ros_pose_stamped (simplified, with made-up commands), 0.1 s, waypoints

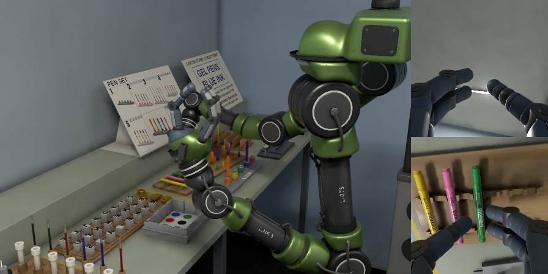R 730 -181 913, 0 0 -100, 4 -100 0, 16, tips 0 -17 146, 12 16 147, -12 16 147. L 276 386 1348, -22 2 98, 95 23 21, 16, tips 0 17 145, 12 -16 146, -12 -16 147. Base. Camera -247 1141 1545, 53 -79 -30, -83 -56 0
right_pose: {position: {x: 0.7299, y: -0.1808, z: 0.9128}, orientation: {x: -1.000, y: -0.018, z: 0.002, w: 0.000}}
right_gripper: {position: 0.0157}
right_thumb: {thumb_x: 0.0000, thumb_y: -0.0170, thumb_z: 0.1456}
right_index: {index_x: 0.0115, index_y: 0.0158, index_z: 0.1469}
right_middle: {middle_x: -0.0115, middle_y: 0.0158, middle_z: 0.1469}
left_pose: {position: {x: 0.2765, y: 0.3864, z: 1.3478}, orientation: {x: 0.061, y: -0.093, z: -0.618, w: 0.778}}
left_gripper: {position: 0.0160}
left_thumb: {thumb_x: 0.0000, thumb_y: 0.0172, thumb_z: 0.1450}
left_index: {index_x: 0.0115, index_y: -0.0158, index_z: 0.1464}
left_middle: {middle_x: -0.0115, middle_y: -0.0159, middle_z: 0.1466}
base: {forward: 0.0000, left: 0.0000, turn_left: 0.000}

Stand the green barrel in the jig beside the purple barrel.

right_pose: {position: {x: 0.7295, y: -0.1808, z: 0.8939}, orientation: {x: -1.000, y: -0.015, z: -0.002, w: 0.002}}
right_gripper: {position: 0.0155}
right_thumb: {thumb_x: 0.0000, thumb_y: -0.0171, thumb_z: 0.1455}
right_index: {index_x: 0.0115, index_y: 0.0160, index_z: 0.1468}
right_middle: {middle_x: -0.0115, middle_y: 0.0165, middle_z: 0.1469}
left_pose: {position: {x: 0.2769, y: 0.3867, z: 1.3478}, orientation: {x: 0.059, y: -0.090, z: -0.618, w: 0.779}}
left_thumb: {thumb_x: 0.0000, thumb_y: 0.0174, thumb_z: 0.1451}
left_index: {index_x: 0.0115, index_y: -0.0161, index_z: 0.1465}
left_middle: {middle_x: -0.0115, middle_y: -0.0161, middle_z: 0.1467}
base: {forward: -0.0002, left: 0.0001, turn_left: 0.000}
